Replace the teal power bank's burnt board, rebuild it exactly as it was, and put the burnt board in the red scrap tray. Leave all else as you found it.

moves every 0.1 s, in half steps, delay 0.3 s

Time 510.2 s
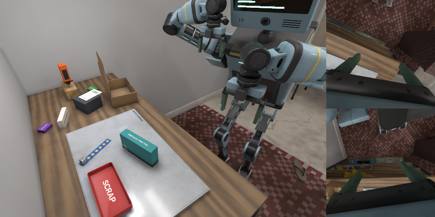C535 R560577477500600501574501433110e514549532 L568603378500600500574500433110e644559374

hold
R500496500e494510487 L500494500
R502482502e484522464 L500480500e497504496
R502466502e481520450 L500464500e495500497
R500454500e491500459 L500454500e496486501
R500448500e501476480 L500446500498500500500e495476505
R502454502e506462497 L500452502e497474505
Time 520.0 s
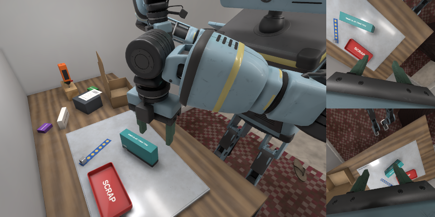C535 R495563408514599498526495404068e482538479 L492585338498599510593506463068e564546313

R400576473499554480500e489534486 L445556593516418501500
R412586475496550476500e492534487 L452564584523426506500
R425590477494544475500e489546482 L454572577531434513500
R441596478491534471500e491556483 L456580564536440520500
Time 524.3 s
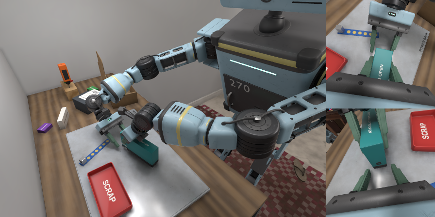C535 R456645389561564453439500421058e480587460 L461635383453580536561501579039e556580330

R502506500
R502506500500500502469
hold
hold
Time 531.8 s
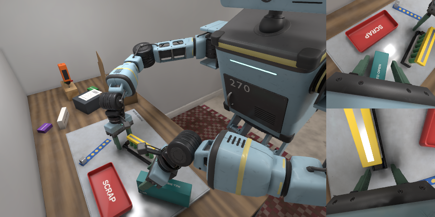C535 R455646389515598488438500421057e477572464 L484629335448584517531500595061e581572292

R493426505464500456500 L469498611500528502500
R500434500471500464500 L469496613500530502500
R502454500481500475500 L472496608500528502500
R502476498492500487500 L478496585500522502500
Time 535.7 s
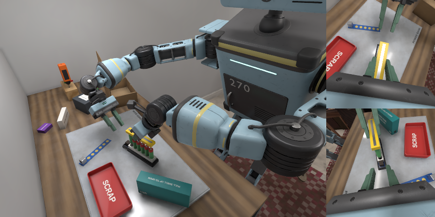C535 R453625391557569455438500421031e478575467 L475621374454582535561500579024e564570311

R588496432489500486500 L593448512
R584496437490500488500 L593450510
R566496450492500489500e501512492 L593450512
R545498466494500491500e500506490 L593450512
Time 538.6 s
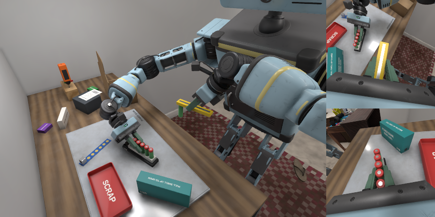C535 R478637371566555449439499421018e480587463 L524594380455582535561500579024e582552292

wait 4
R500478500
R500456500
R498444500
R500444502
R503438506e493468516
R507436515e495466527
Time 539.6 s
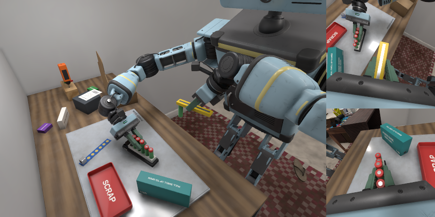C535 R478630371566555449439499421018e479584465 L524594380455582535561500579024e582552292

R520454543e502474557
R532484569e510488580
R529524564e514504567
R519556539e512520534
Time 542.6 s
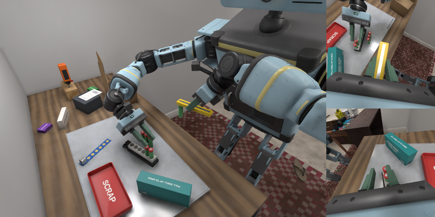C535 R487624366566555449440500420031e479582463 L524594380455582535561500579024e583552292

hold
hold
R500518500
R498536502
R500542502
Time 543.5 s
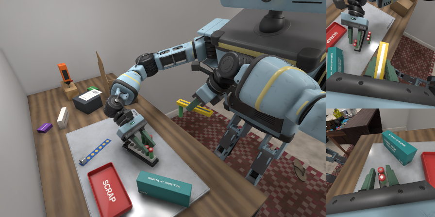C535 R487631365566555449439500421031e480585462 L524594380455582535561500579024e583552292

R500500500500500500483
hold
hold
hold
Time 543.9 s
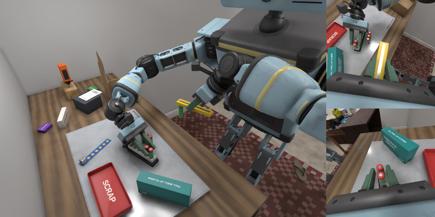C535 R487633365566555449439499421029e480586462 L524594380455582535561500579024e583552292

R500498500500500500494
R500498500500500500494
hold
R500500500
hold
R500496500
R500478500
R500456500
R500446500
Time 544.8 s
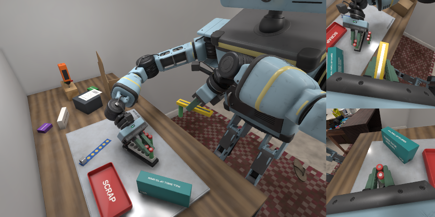C535 R487633365566555449439500421017e480586462 L524594380455582535561500579024e583552292

R494450503
R466470512
R433494526e497488494
R410506542
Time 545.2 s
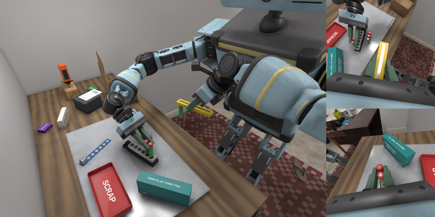C535 R486623365566555449439499421017e479582463 L524594380455582535561500579024e583552292

R413506558
R445506583
R483510600
R508522604
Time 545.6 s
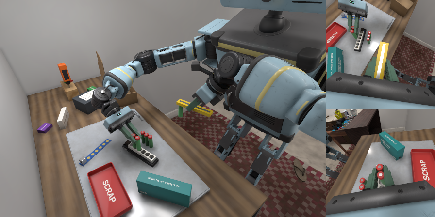C535 R470623373566555449439499421017e478580463 L524594380455582535561500579024e583552292

R517534588
R514548554
R505554519
R502542502
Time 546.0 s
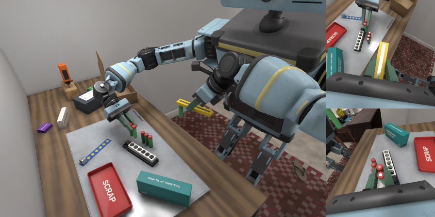C535 R469627394566555448439499421017e481581480 L524594380455582535561500579024e583552292

R500524500e499504494
R500510500
R500504500500500500513
hold
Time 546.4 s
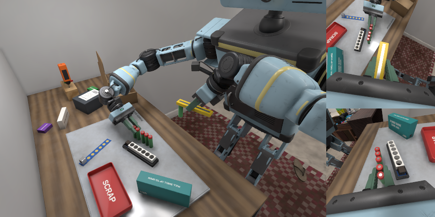C535 R470636396566555449439499421017e482584481 L524594380455582535561500579024e583552292

hold
hold
hold
hold
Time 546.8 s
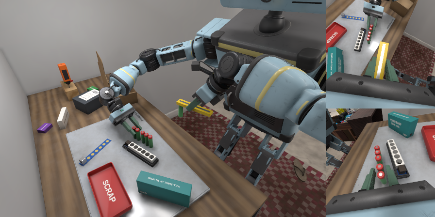C535 R470636396566555449439499421030e482584480 L524594380455582535561500579024e583552292

hold
R500480500
R500460500
R500450500
R502456498503500504512
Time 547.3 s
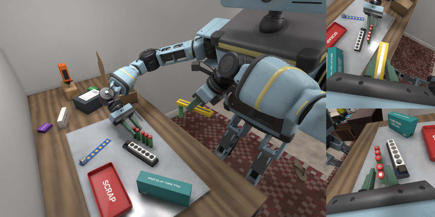C535 R470635396566555449439499421030e482583481 L524594380455582535561500579024e583552292

R505478481513500518500
R509498460526500534500
R517508444539500548500
R518508438544500557500e479444437
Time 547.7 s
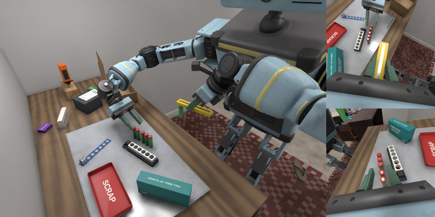C535 R470627395563561451439499421042e481579482 L524594380455582535561500579024e583552292

R515506436545500561500e481440414
R514508439545500559500e488446395
R511516447540502554500e495458391
R507524458535502547500
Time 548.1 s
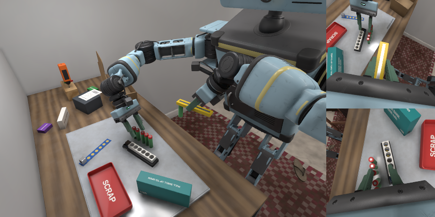C535 R474629382532591475439500420042e477568469 L524594380455582535561500579024e583552292

R504532475521500529500
R502532487
R502526498
hold
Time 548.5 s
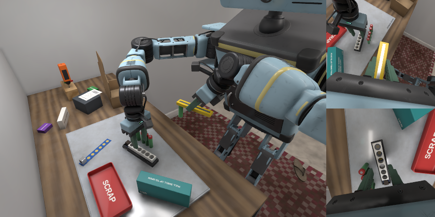C535 R476633373500600499439500421042e477562449 L524594380455582535561500579024e582552292

hold
hold
hold
hold
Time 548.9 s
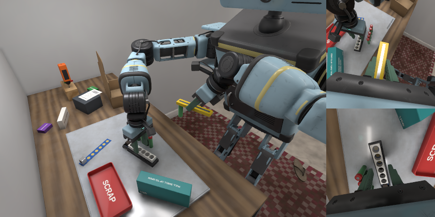C535 R476636373500600500439500421042e477564448 L524594380455582535561500579024e582552292

R500512500
R502524500
R502528500
R502524502498500498500
R500514502
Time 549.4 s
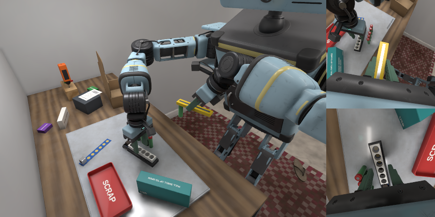C535 R476638373500600500439500421042e477565448 L524594380455582535561500579024e583552292

hold
hold
R500500500500500500480
hold
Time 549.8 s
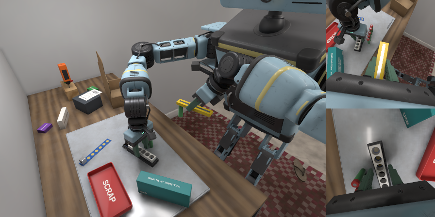C535 R476642373501600499439499421042e477567448 L524594380455582535561500579024e583552292

hold
R500500500500500500493
hold
hold
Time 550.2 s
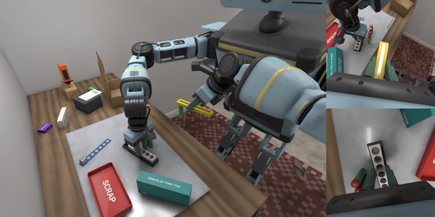C535 R476642373501600499439499421026e477567448 L524594380455582535561500579024e583552292

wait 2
R502482500
R500466500
R500458498
R497462496
R482480477
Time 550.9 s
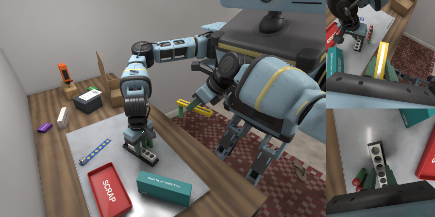C535 R476639373501600498439499421026e477565448 L524594380455582535561500579024e582552292

R462502458500502500500
R455526449
R457540453
R473544470500500502500
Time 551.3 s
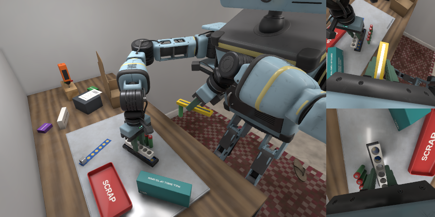C535 R472634368501600499439500421026e478564444 L524594380455582535561500579024e582552292

R490540488
R498530498
R500518500
hold
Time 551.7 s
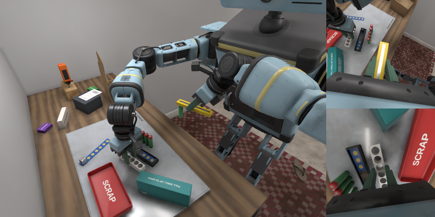C535 R466643361501600499438500421026e481570435 L524594380455582535561500579024e582552292

R500502500500500500516
hold
hold
hold
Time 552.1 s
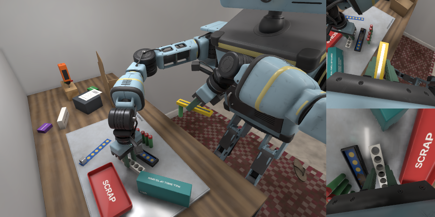C535 R466645361501600499438499421030e481571435 L524594380455582535561500579024e582552292

hold
R500500500
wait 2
R500470500
R500444502498504500494
R496454513494526499500e489468528
R494484525491550497500
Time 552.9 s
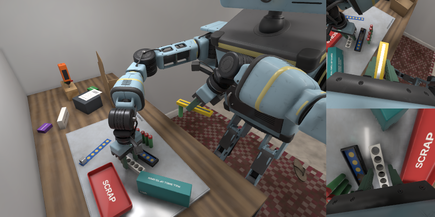C535 R466645362501600499438500421042e481570435 L524594380455582535561500579024e582552292

R490496534489568496500
R490496536485576496500
R489496541485580496500
R489496542485582496500
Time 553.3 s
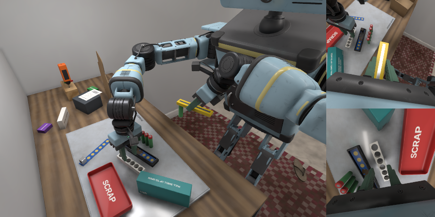C535 R465637365500600494421497439036e478566444 L524594380455582535561500579024e582552292

R489496542485582496500
R489496541485582496500
R487496541485582496500e502496557
R486496539485576496500e503494550
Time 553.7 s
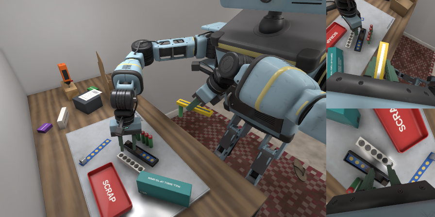C535 R463636374496599484400495494036e476566458 L524594380455582535561500579024e582552292

R489498532489560498500
R494500523493542497500
R496498511496522499500
hold
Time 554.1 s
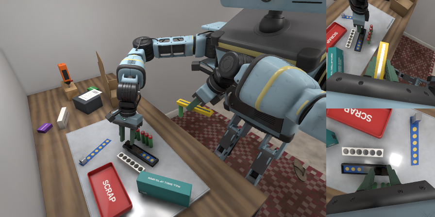C535 R460636382487597479413499550036e477565469 L524594380455582535561500579024e583552292

hold
hold
hold
R502514500
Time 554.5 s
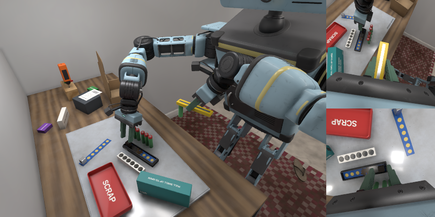C535 R460635384485596478421501561036e477566471 L524594380455582535561500579024e583552292

R502528502
R503536504
R502530502
R502518500
hold
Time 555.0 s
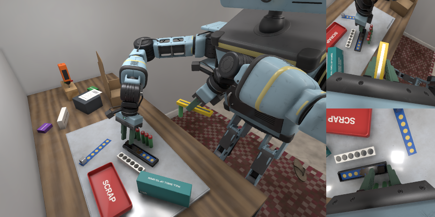C535 R460640385485596479421501561036e477568470 L524594380455582535561500579024e583552292

hold
R500500500500500500476
hold
hold
hold
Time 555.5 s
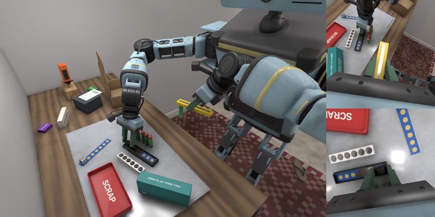C535 R460643385485596479421501561036e477569470 L524594380455582535561500579024e583552292

hold
hold
R500464500
R500432498500500500490
R492424489500504500500
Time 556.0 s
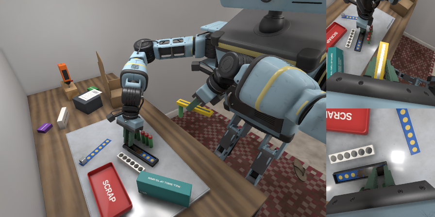C535 R460643385485596479421501561019e477569470 L524594380455582535561500579024e583552292

R482444477502508500500e496470474
R462466448502514500500e496480440
R449488419500522500500e498496409
R449498403500526500500e503504390
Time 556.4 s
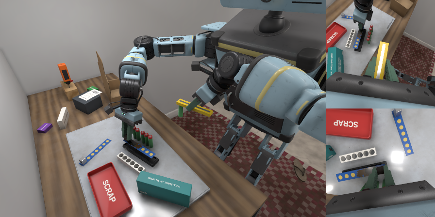C535 R459630383484596479422501563019e477563469 L524594380455582535561500579024e582552292

R458504400500526502500e512508382
R468504398498526502500
R477510402498526502500
R488542431500518502500
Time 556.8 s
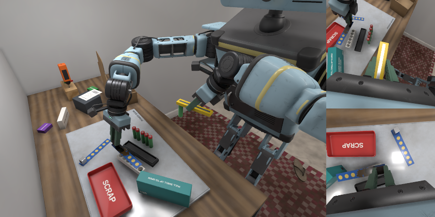C535 R449628366482597483433501574019e477563447 L524594380455582535561500579024e582552292

R495564460
R498568486
R499556496498500500500
R500538500
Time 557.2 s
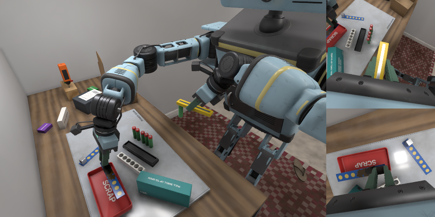C535 R445633349479597486445500584019e484569427 L524594380455582535561500579024e583552292

R500522500
hold
R500502500500500500510
R500500502500500500509
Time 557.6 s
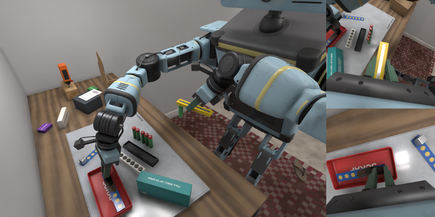C535 R445644348479597485445501584019e485574426 L524594380455582535561500579024e583552292

hold
hold
hold
hold
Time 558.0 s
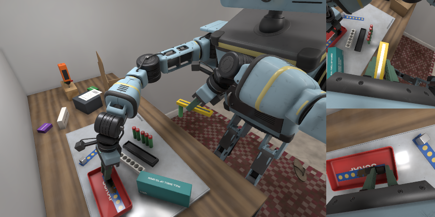C535 R445644348479597485445501584028e485574426 L524594380455582535561500579024e583552292

R500462500
R494430503500498500509
R472444515495488505500
R448490529492476510500
R426510543488466512500
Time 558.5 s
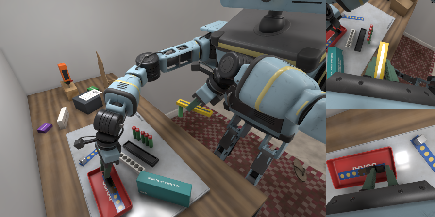C535 R445637348478596485445501583035e484570427 L524594380455582535561500579024e583552292

R417512547484460515500
R415510549484460515500
R421510546486462515500
R439506535488470512500
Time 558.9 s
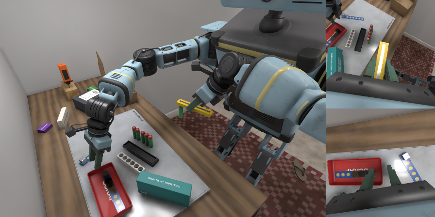C535 R431636356475593471427502568037e480571439 L524594380455582535561500579024e583552292

R459506523492480510500
R480502512
hold
R500500500500500500500
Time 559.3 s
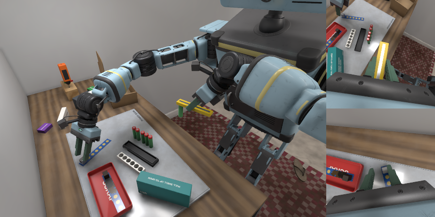C535 R417638364476587458414500550037e479576446 L524594380455582535561500579024e583552292

hold
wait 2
R500512498
R502524498
R502528498500498500500
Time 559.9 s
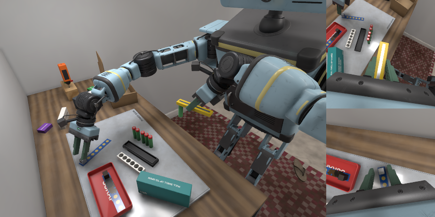C535 R416638364476587457413500549037e479576446 L524594380455582535561500579024e583552292

R500524498
R500514500
hold
hold
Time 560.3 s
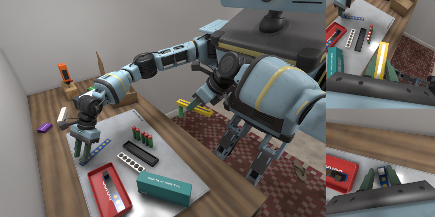C535 R417643364476587457413500549037e480579444 L524594380455582535561500579024e583552292

hold
R500502500500500500474
hold
hold
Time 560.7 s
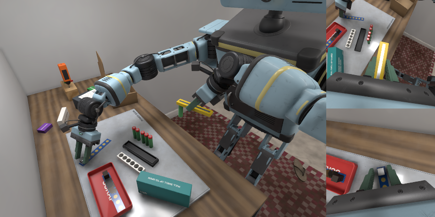C535 R417644364476587457413500549037e480579444 L524594380455582535561500579024e583552292

hold
hold
hold
hold
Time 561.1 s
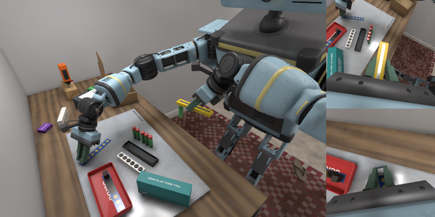C535 R417644364476587457413500549017e480579444 L524594380455582535561500579024e583552292

R500500500500500500490
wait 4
R500460500
R502428502500504500500
R516440507500520500500
R533484515500538498500
R544502519500548498500
R547502522500554498500
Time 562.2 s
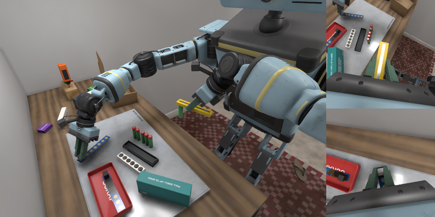C535 R417635364474587457414500551017e478574448 L524594380455582535561500579024e583552292

R551502524498558498500
R555502527498564500500
R560504530500570498500
R567504533500576498500
